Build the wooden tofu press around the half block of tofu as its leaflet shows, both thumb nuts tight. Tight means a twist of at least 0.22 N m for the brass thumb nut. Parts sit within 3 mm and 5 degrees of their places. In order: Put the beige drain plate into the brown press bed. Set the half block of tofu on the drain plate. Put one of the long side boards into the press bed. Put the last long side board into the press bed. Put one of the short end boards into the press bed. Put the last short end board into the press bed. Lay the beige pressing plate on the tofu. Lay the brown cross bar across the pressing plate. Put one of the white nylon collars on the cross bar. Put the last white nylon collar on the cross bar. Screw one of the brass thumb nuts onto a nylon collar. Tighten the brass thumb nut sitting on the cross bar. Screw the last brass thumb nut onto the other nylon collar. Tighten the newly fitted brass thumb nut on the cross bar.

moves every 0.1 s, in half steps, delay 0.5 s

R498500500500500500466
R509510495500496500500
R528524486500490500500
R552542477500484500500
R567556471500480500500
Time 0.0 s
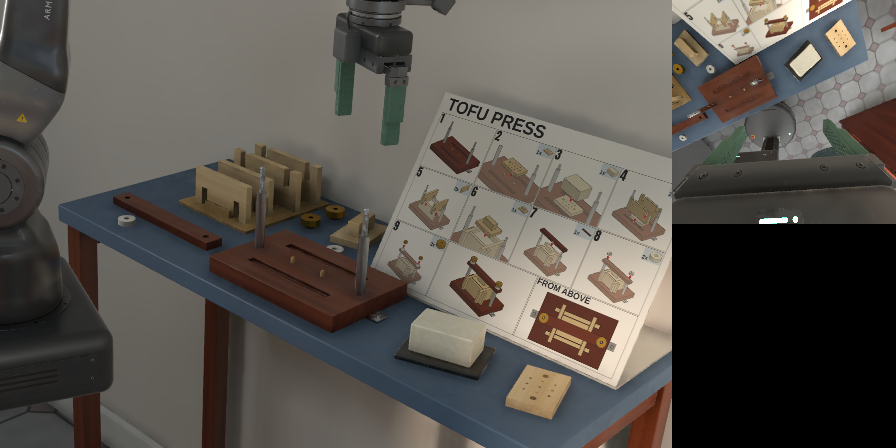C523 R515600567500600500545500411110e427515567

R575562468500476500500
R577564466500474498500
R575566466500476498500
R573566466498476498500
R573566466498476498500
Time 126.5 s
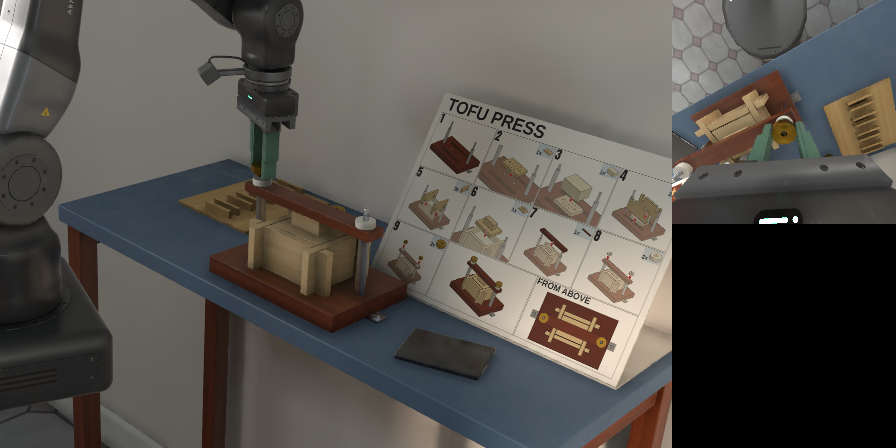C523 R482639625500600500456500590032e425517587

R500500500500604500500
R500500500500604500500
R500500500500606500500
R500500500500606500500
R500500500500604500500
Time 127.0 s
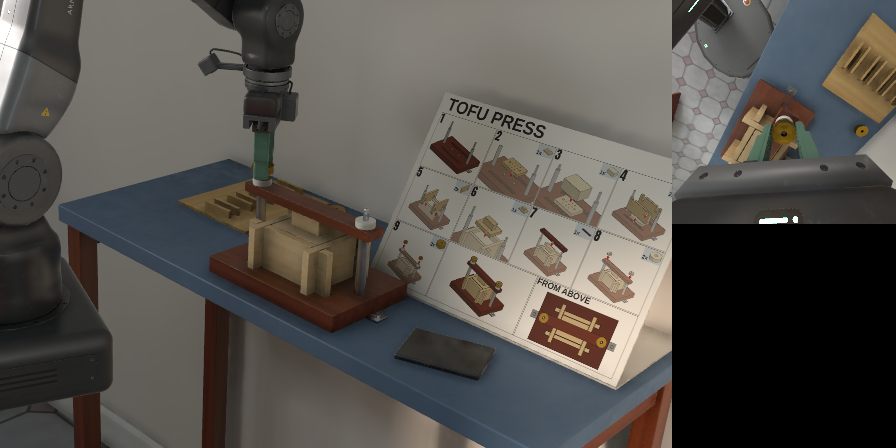C523 R482639625500600500521500598032e425517587

R500500500500604500500
R500500500500606500500
R500500500500606500500
R500500500500606500500
R500500500500604500500
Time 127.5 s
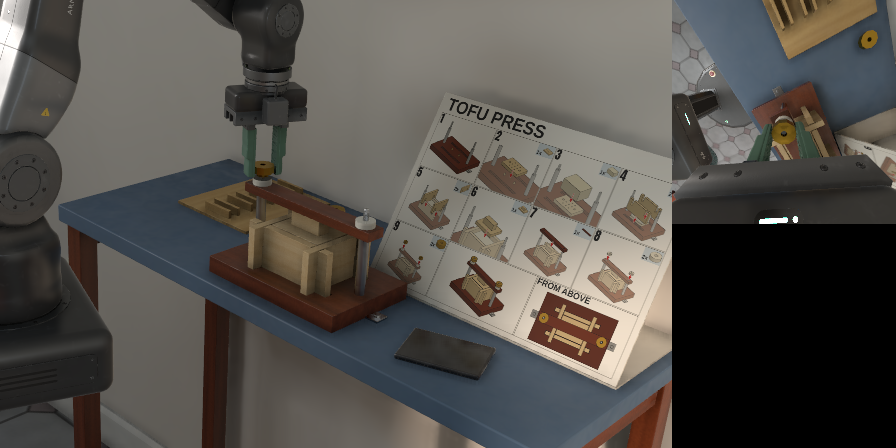C523 R482639624500600500594500534032e425517587

R500500500500604500500
R500500500500606500500
R500500500500606500500
R500500500500604500500
R500500500500604500500
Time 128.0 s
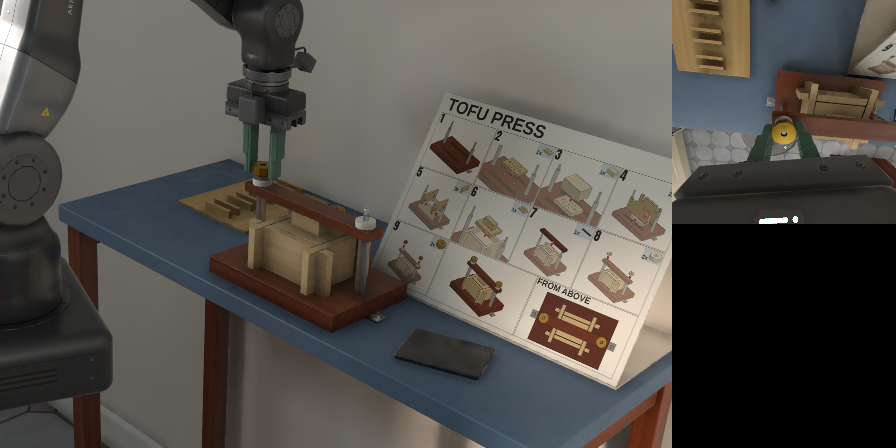C523 R482639624500600500579500438032e425517587

R500500500500606500500
R500500500500606500500
R500500500500604500500
R500500500500604500500
R500500500500606500500
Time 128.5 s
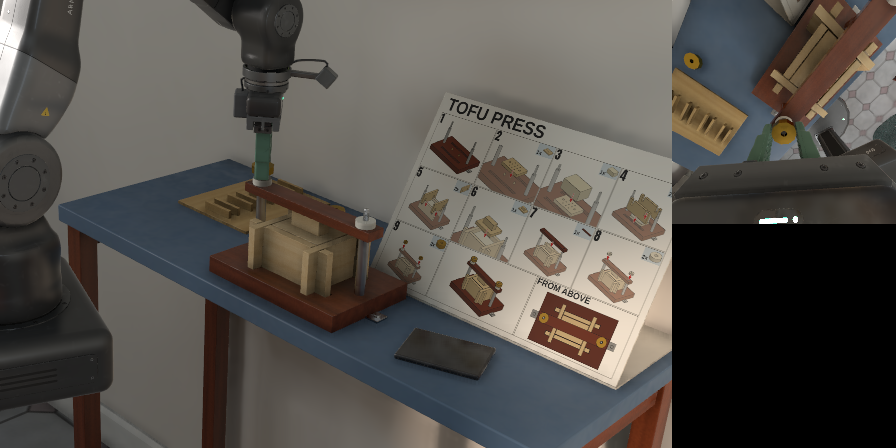C523 R482639625500600500490500400032e425517587

R500500500500606500500
R500500500500604500500
R500500498500604500500
R500500500500578500500
R500500500500534500500
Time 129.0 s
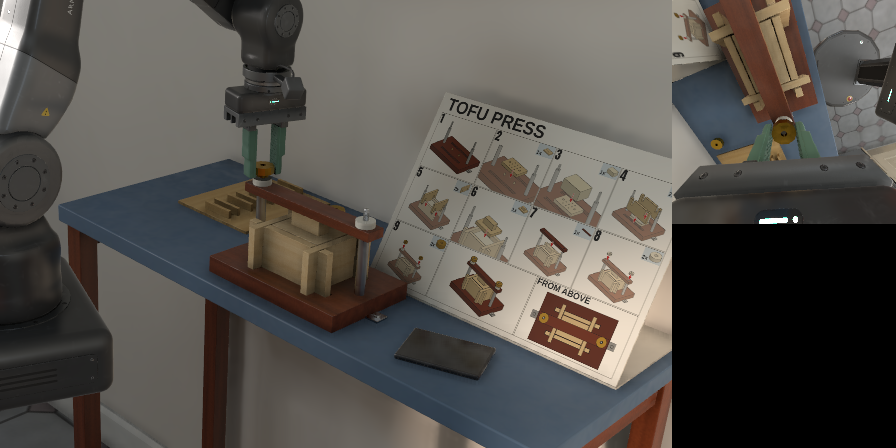C523 R482639625500600500411500455032e425517587

hold
hold
R500500500500500500512
hold
hold
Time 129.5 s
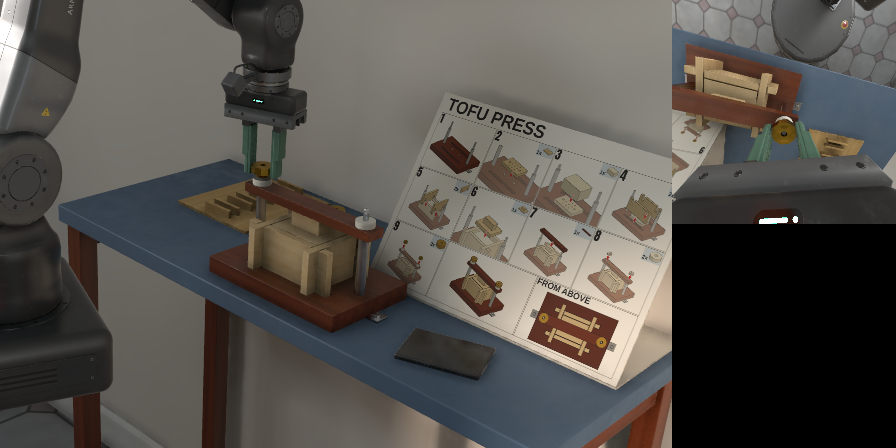C523 R482639625500600500411500545032e425517587

hold
hold
hold
R498498498500490500500
R498498498500450500500
R498500498500412500500
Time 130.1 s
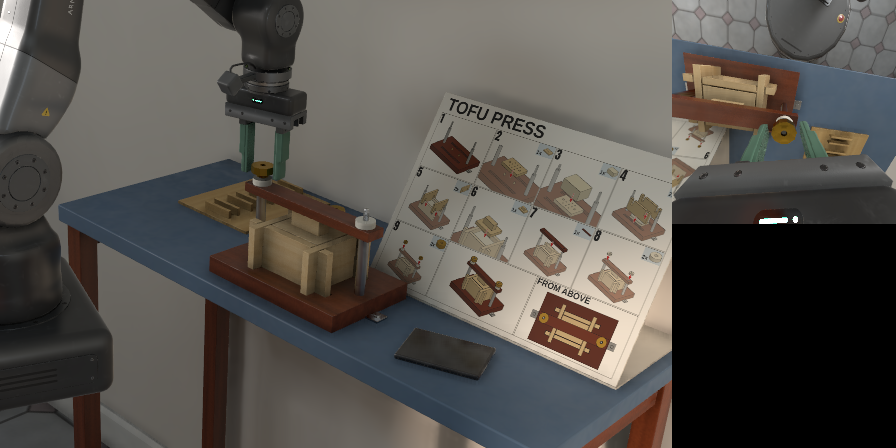C523 R482639625500600500412500548044e425517587

R498500498500398500500
R500500498500396500500
R500498500502396500500
R500498500500394500500
R498498498500394500500
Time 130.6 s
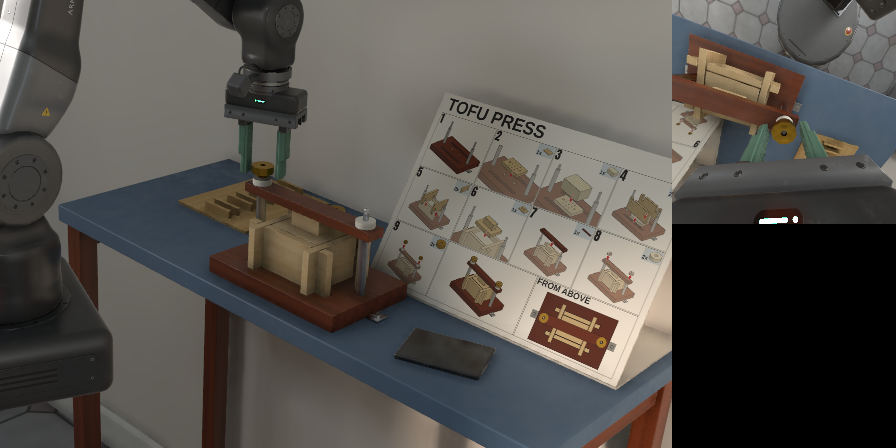C523 R482639625500600500403500523044e425517587

R498500498500396500500
R498500498500396500500
R498500500500396500500
R500500500500394500500
R500498498500394500500
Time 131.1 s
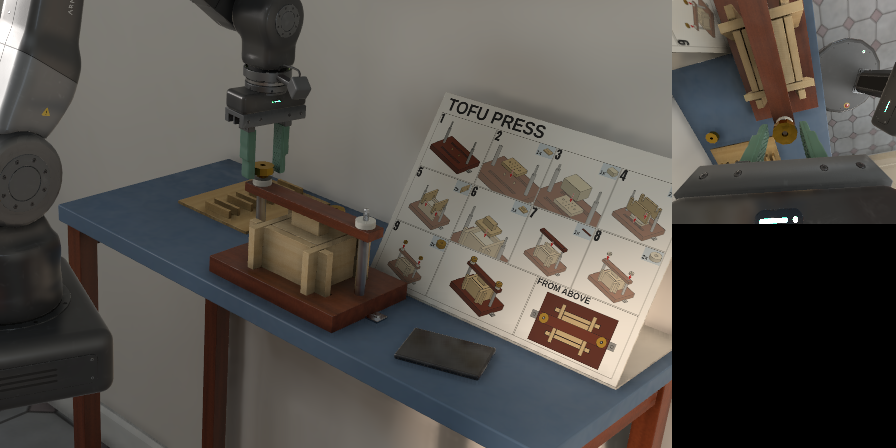C523 R482639625500600500429500430044e425517587

R498498498500396500500
R498498498500396500500
R500500498500396500500
R500500500500396500500
R498500500500394500500
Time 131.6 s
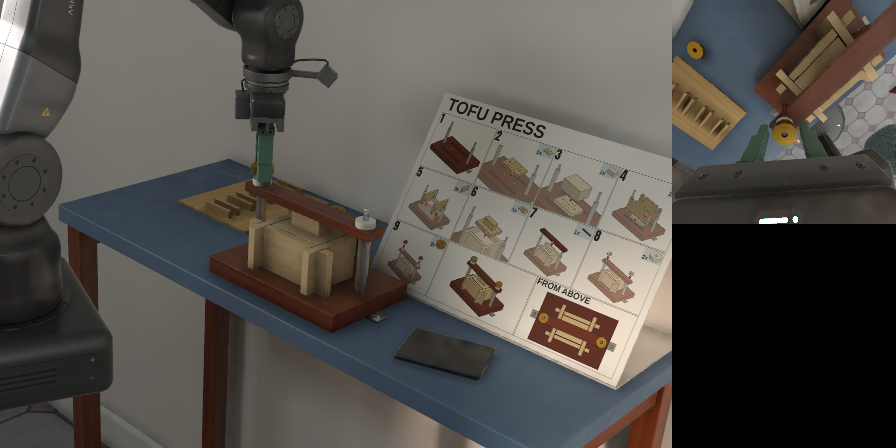C523 R482639625500600500521500402044e425517587

R498498498500394500500
R500498498500396500500
R500500500500396498500
R498500500500394498500
R498498498500394500500
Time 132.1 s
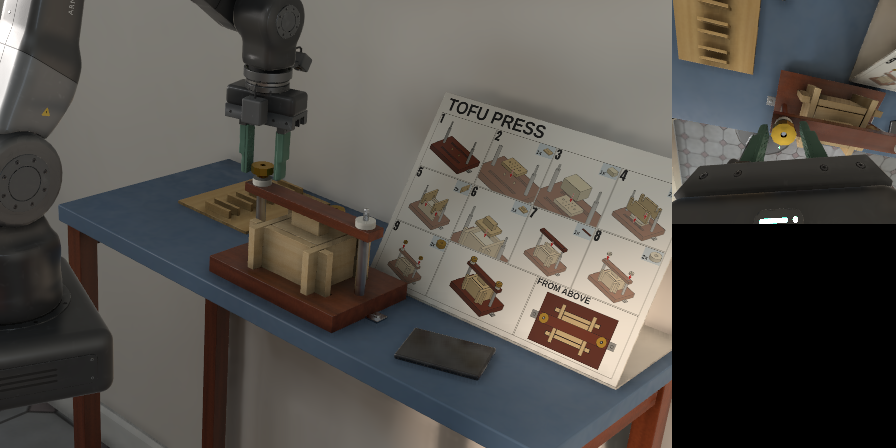C523 R482639625500600500594500465044e426517587

R500498498500396500500
R500500498500396500500
R498500498500396500500
R498500500500396500500
R500498500500394500500
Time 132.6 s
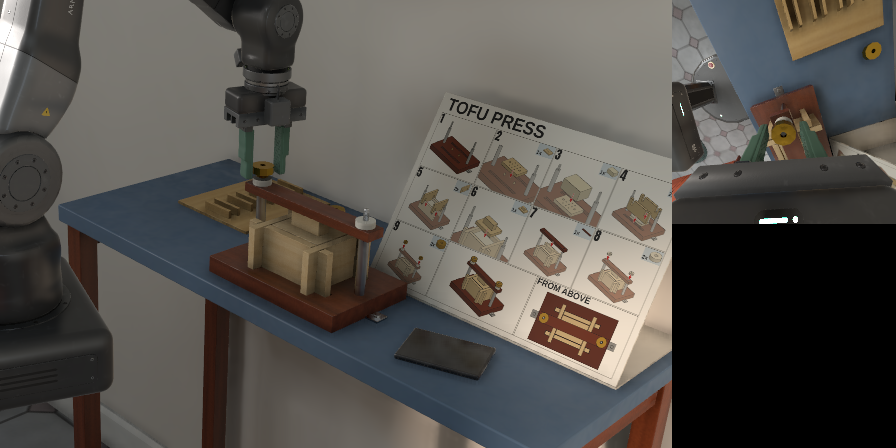C523 R482639625500600500579500561044e425517587

R500498498500404500500
R498498498500444500500
hold
hold
R500500500502500500460
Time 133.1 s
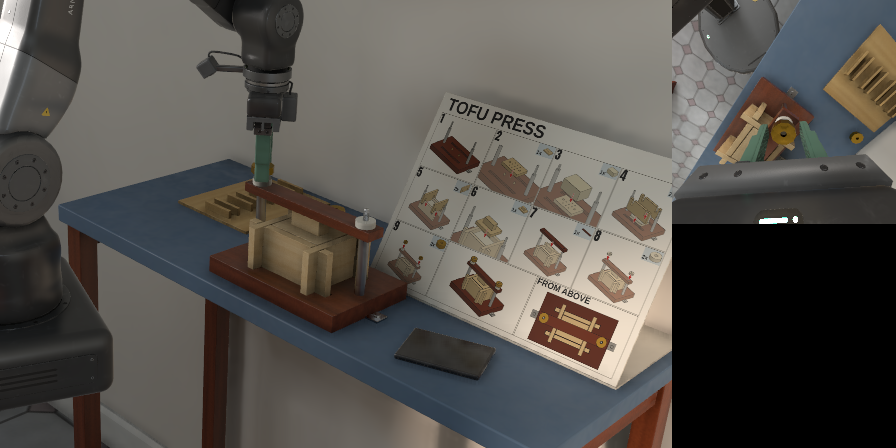C523 R482639625500600500490500600044e425517587

R500500500502500500460
R498500498500500500460
R498500498500500500462
hold
hold
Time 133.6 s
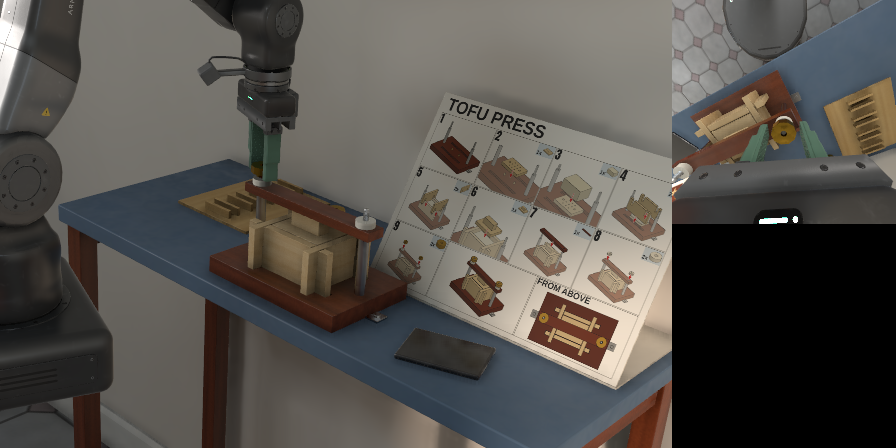C523 R482639625500600500457500590044e425517587

R498500498500512500500
R498500498500550500500
R498500498500586500500
R498500500500602500500
R498500500500606500500
R498500500500606500500
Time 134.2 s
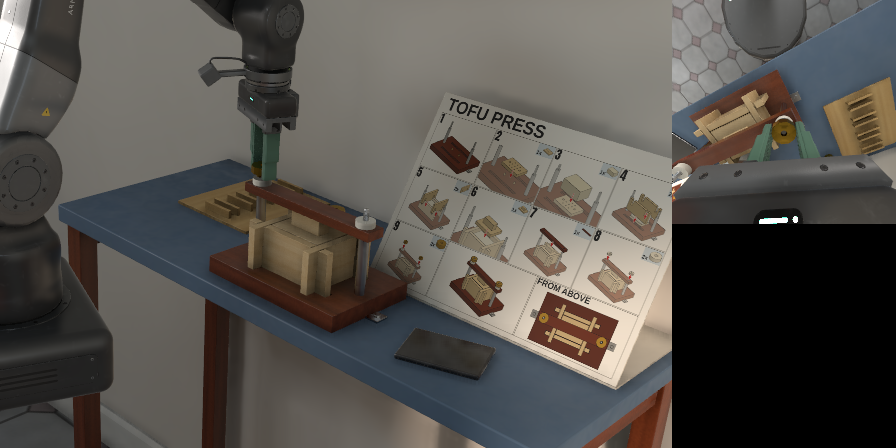C523 R482639625500600500458500591032e425517587

R498500500500604500500
R498500500500604500500
R498500502500606500500
R498500502500606500500
R500500502500604500500
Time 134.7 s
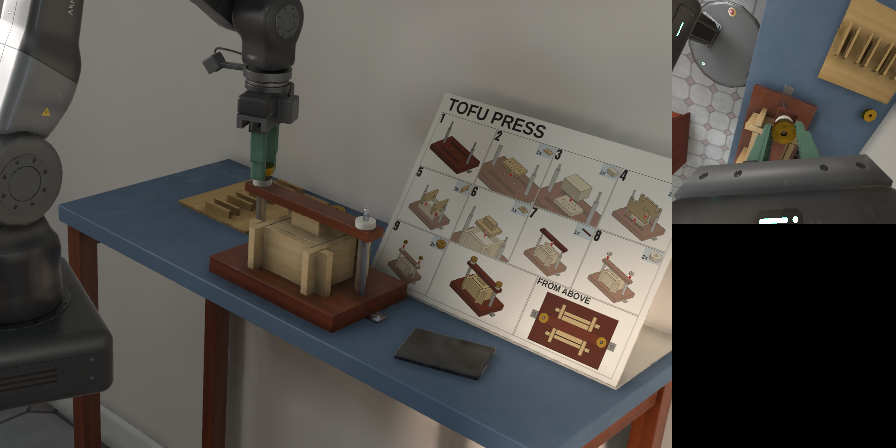C523 R482639624500600500541500591032e425517587

R500500502500604500500
R500500502500606500500
R500500502500606500500
R500500502500604500500
R502500502500604500500
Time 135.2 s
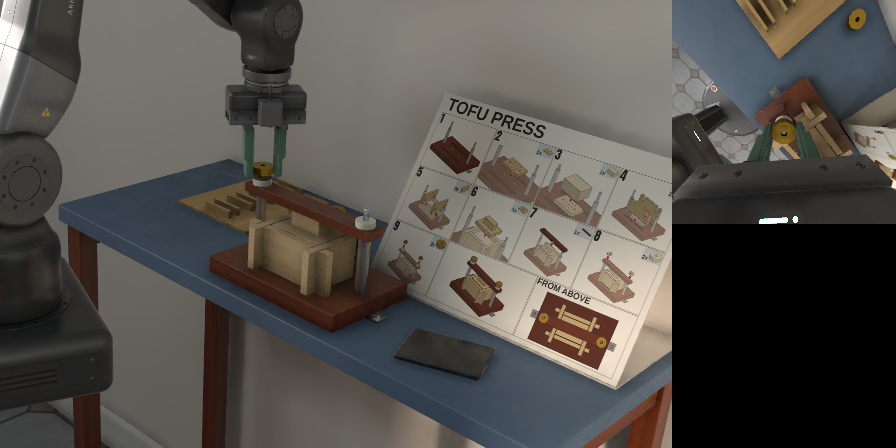C523 R482639624500600500599500514032e425517587

R502500502500604500500
R502500502502606500500
R502500500502606500500
R502500500500604500500
R502500500500604500500
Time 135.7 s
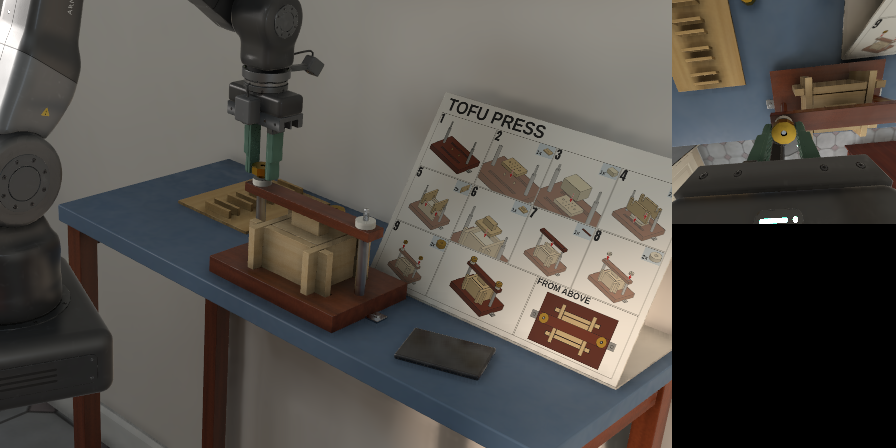C523 R481639624500600500565500424032e425517587

R502500500500606500500
R502500500500606498500
R502500498500604498500
R502500498500604500500
R502500498500606500500
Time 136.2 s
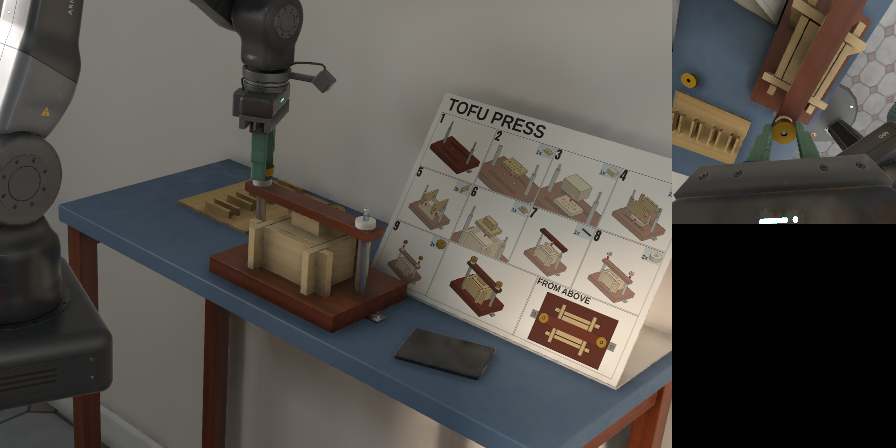C523 R481639625500600500471500404032e426517588

R500500498500606498500
R500500498500604498500
R500500498500594500500
R500500498500556500500
hold
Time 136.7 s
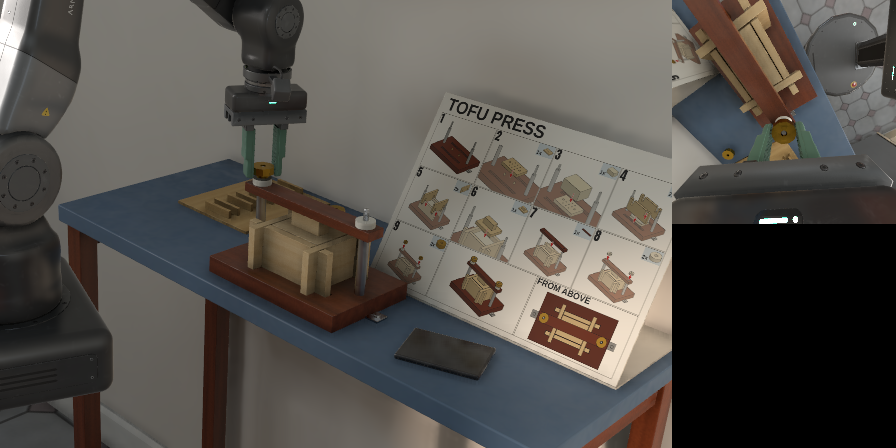C523 R482639625500600500403500474032e426517588

R500500498500502500500
hold
R498500498500500500512
hold
hold
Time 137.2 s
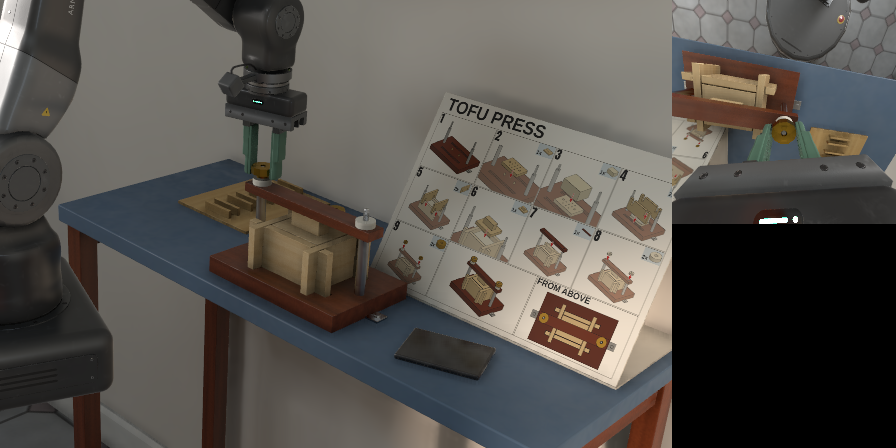C523 R482639625500600500412500547032e426517588

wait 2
R500498498
R500498500500490500500
R500498500500452500500
R498500498500412498500
R498500498500398498500
R498498500500396500500
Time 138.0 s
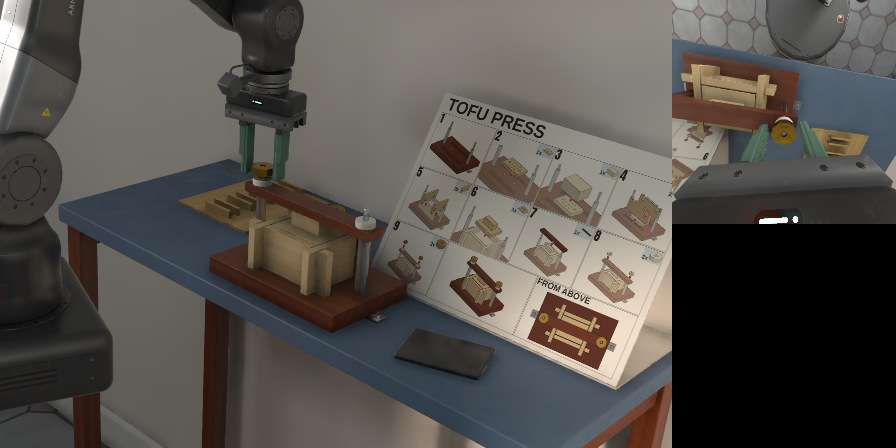C523 R482640625500600500412500548044e426517588

R500498500500394500500
R500500498500394500500
R500500498500396500500
R498498500500396500500
R498498500500396500500
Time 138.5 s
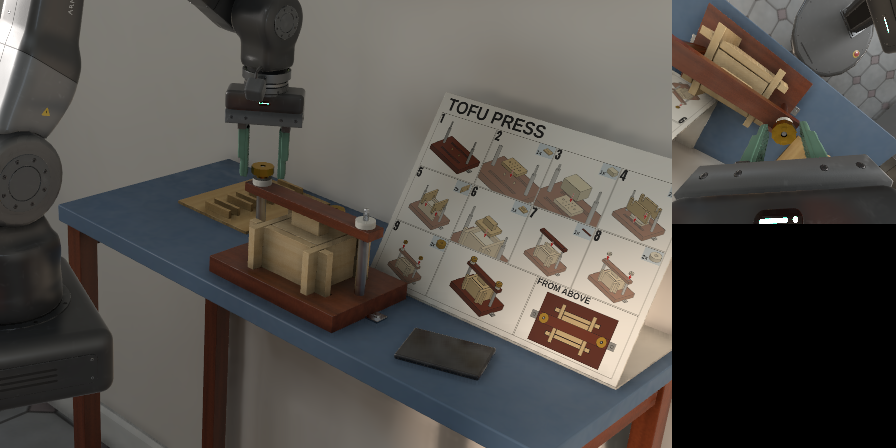C523 R482640625500600500400500494044e425517587

R498500498500394500500
R500500498500394500500
R500500498500396500500
R500498498500396500500
R498498500498396500500
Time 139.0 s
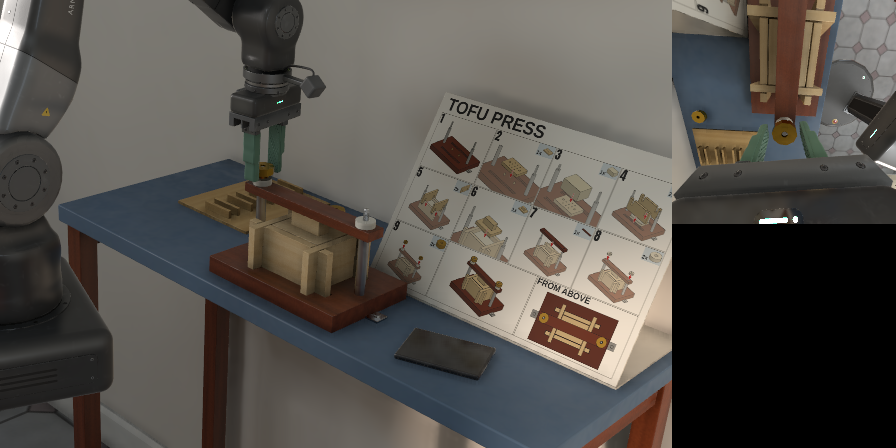C523 R482639625500600500452500412044e425517587

R498498500498394500500
R498500498500394500500
R500500498500396500500
R500500498500396500500
R498498500500396500500
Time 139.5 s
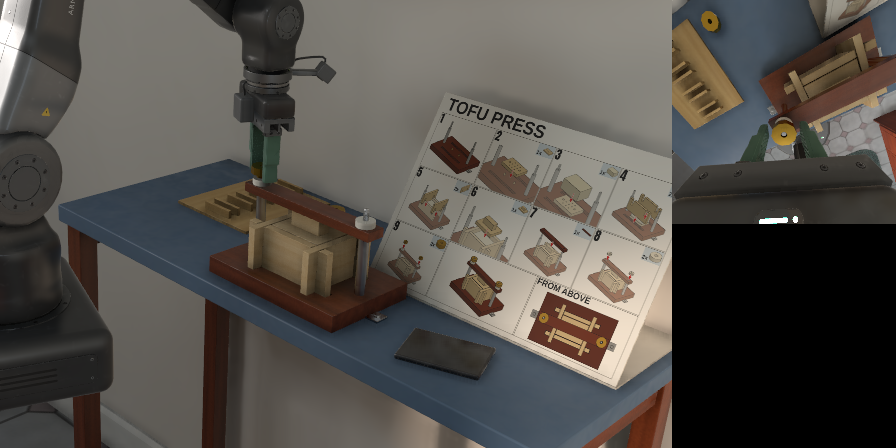C523 R482639625500600500549500413044e426517587

R498498500500396500500
R498500498500394500500
R500500498500394500500
R500498498500396500500
R500498500500396500500
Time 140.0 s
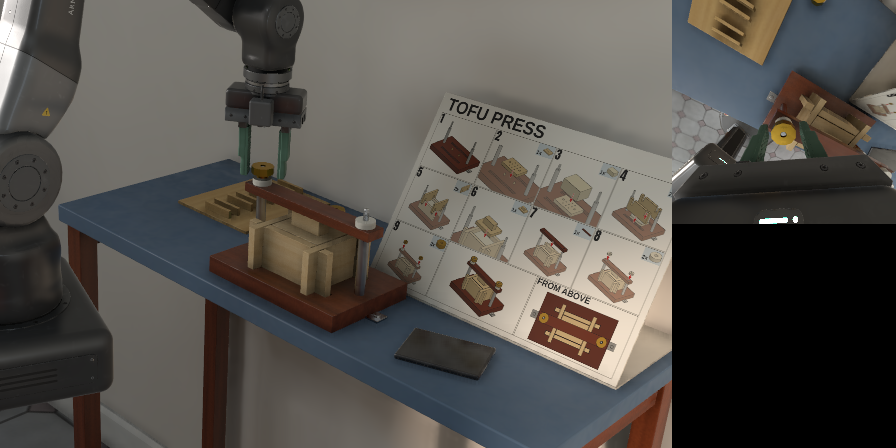C523 R482640625500600500600500495044e426517588

R498500500500394500500
R498500498500394500500
R498498498500396500500
R500498498502406500500
R500500500502444500500
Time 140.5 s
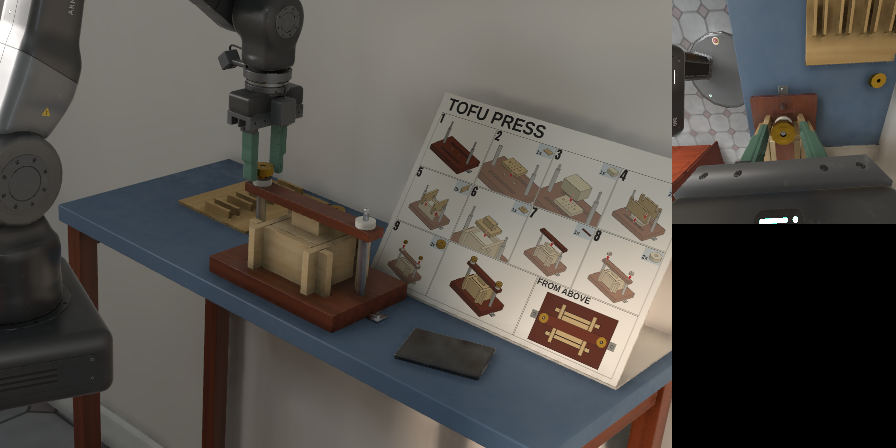C523 R482639625500600500557500582044e426517588

R500500500500482500500
hold
R498498498500502500460
R498498498500502500460
R498500498500500500460
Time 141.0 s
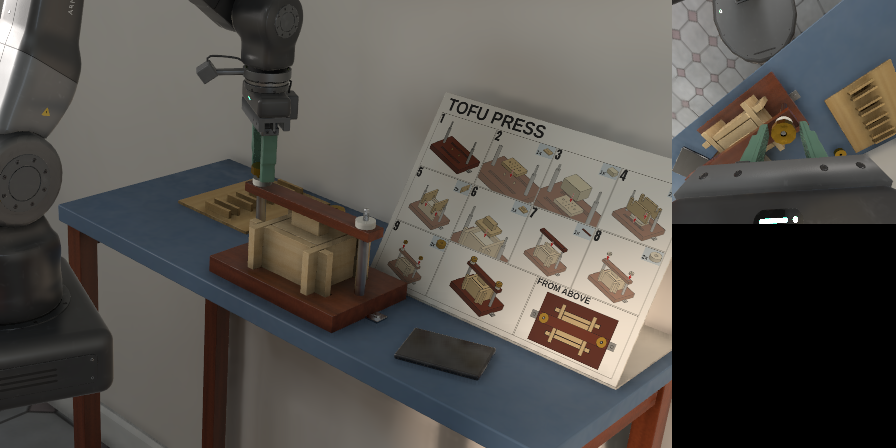C523 R482639625500600500464500593044e426517587

R498500500500500500466
R498500500500510500500
R498500500500548500500
R498500500500588500500
R498500500500604500500
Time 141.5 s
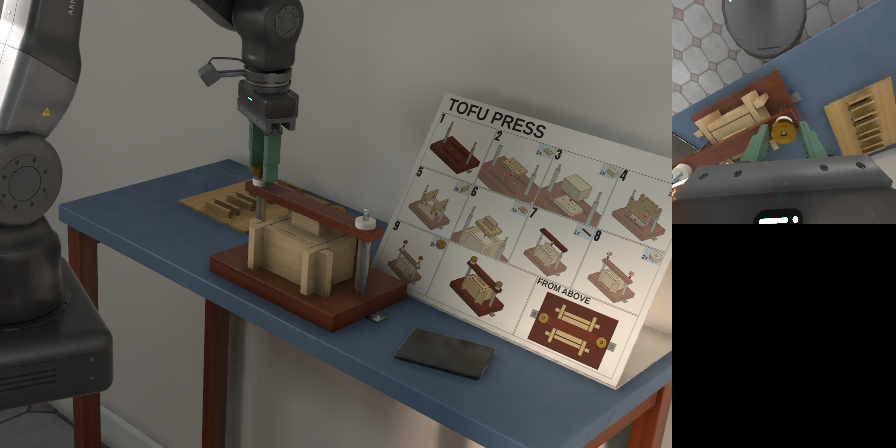C523 R482639625500600500457500590034e426517588

R498500500500606500500
R498500500500606500500
R498500500500606500500
R500500500500606500500
R500500500500606500500
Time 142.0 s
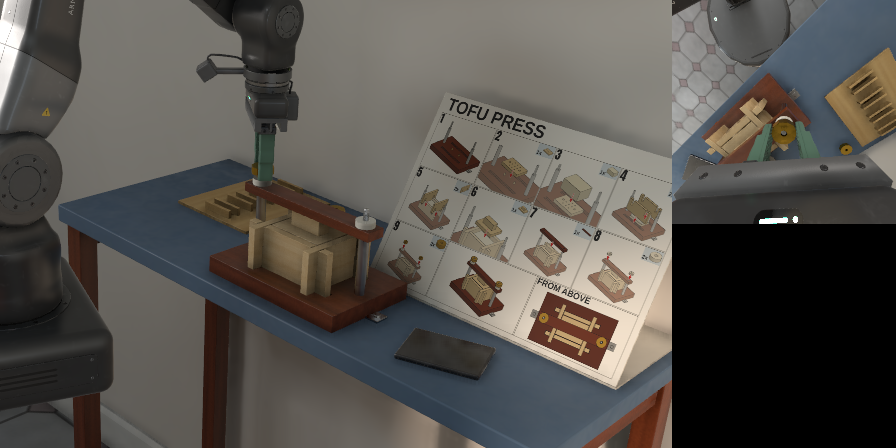C523 R482639625500600500491500600032e426517588

R500500500500604500500
R500500500500604500500
R500500502500606500500
R500500502500606500500
R500500502500606500500
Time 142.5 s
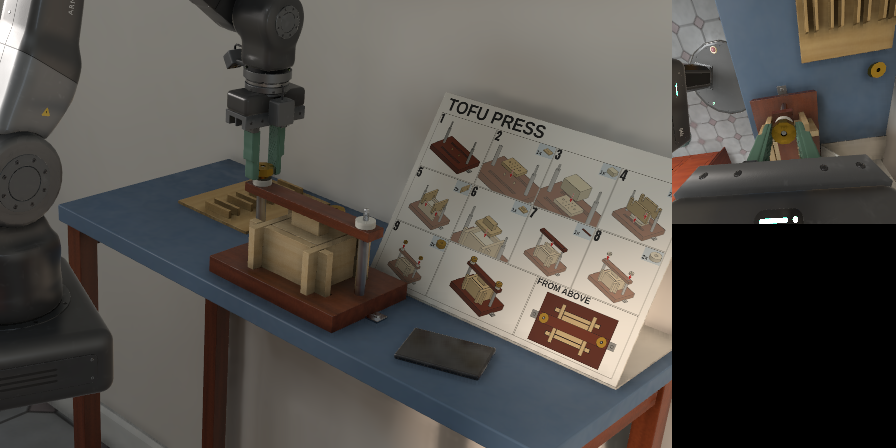C523 R482639624500600500580500561032e426517588

R500500500500606500500
R500500500500606500500
R500500500500606500500
R502500500500604500500
R502500500500604500500
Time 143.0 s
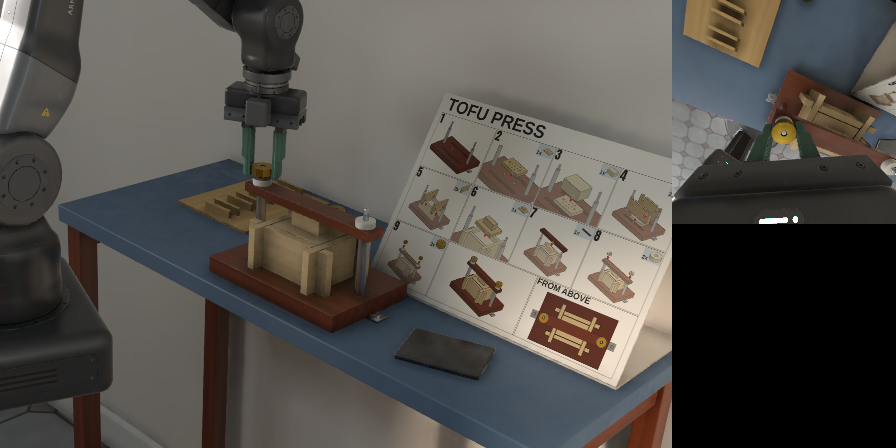C523 R482639624500600500594500465032e426517588

R502500500500606500500
R502500500500606500500
R502500500500604500500
R502500500500604500500
R500500500500606500500
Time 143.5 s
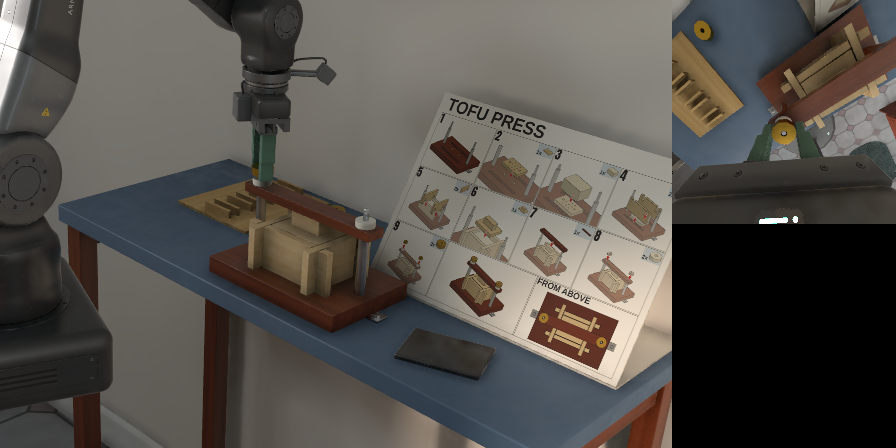C523 R481640624500600500520500402032e426517587

R500500498500606500500
R500500498500604500500
R500500498500604500500
R500500498500606500500
R500500498500596500500
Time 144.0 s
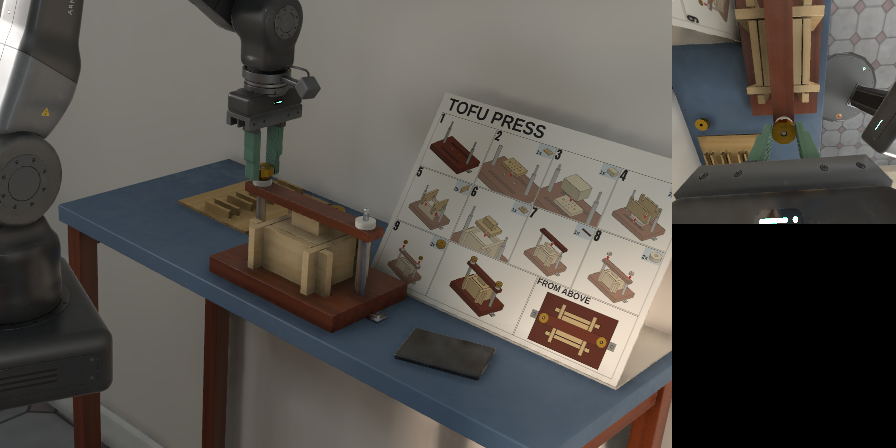C523 R482640625500600500428500431032e426517588

R500500498500556500500
hold
R500500498500502500500
hold
R500500498500500500512
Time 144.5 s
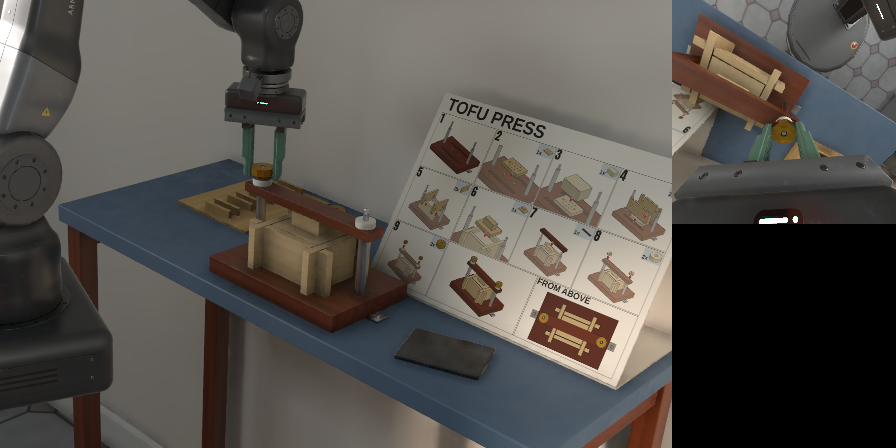C523 R482640625500600500403500524032e426517588

hold
hold
hold
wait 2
R498498500500490500500
R498498500500450500500
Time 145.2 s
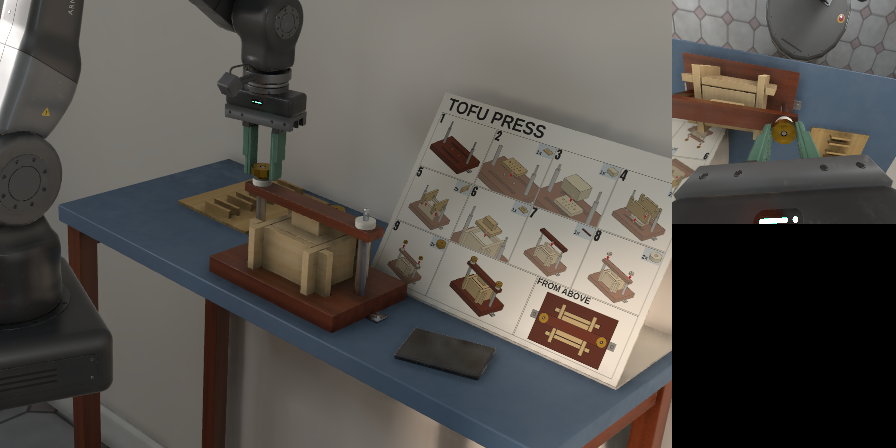C523 R482640625500600500412500548032e426517588

R498500500500412500500
R498500498500398500500
R500498498500396500500
R500498498500396500500
R498500500500396500500
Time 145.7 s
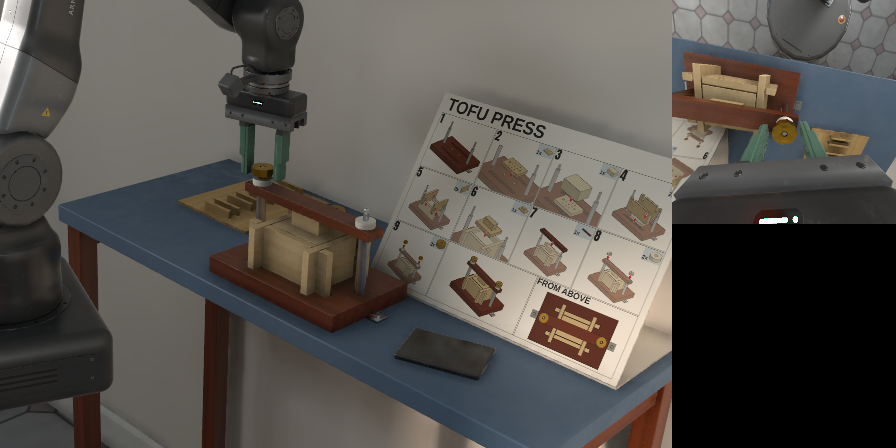C523 R482640625500600500411500545044e426517588

R498500500500394500500
R500498498500394500500
R500498498500396500500
R498500500500396502500
R498500500500394502500
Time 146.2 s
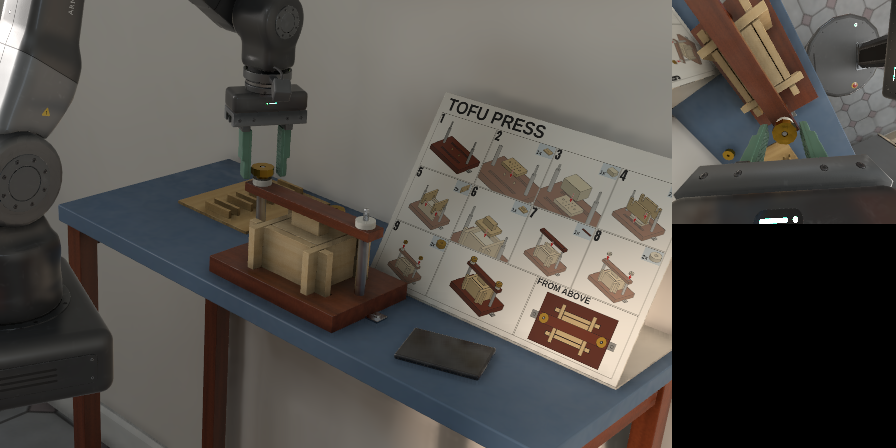C523 R482640625500600500411500455044e426517588

R500500498500394500500
R498498498500396500500
R498498498500396500500
R500500498500396500500
R500500498500396500500
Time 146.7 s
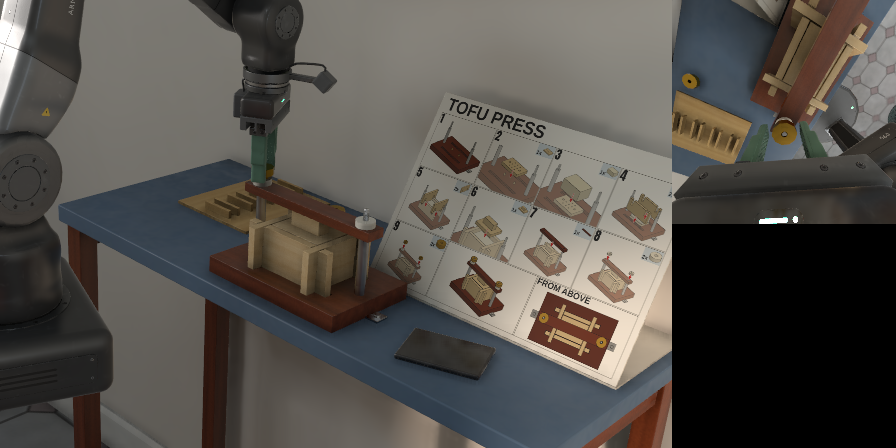C523 R482640625500600500491500400044e426517588

R498498500500394500500
R498498500500394500500
R498500498500396500500
R500500498500396500500
R500498498500394500500
